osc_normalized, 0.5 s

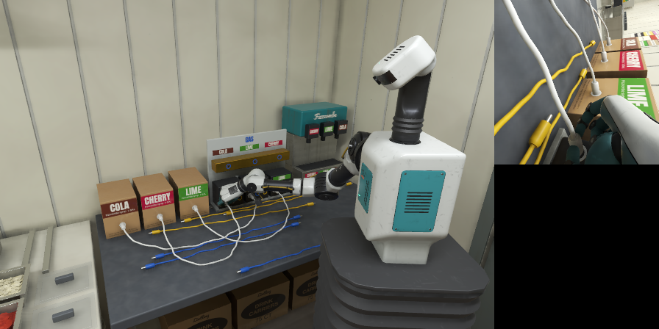R 513 -595 48, 34 -57 -75, 86 51 0, 4, tips 19 32 107, 20 59 108, 7 45 63, -10 43 56, -22 42 51. Base. Camera 334 744 753, 5 -94 -35, -100 -5 0

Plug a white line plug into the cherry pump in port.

[-0.005, 0.019, -0.004, 0.000, 0.000, 0.000, 1.00, 0.000, 0.000, 0.000, 0.000, 0.000, 0.000, 0.000, 0.000, 0.000, 0.000, 0.000, 0.000, 0.000, 0.000, 0.000, 0.000, 0.000, 0.000]
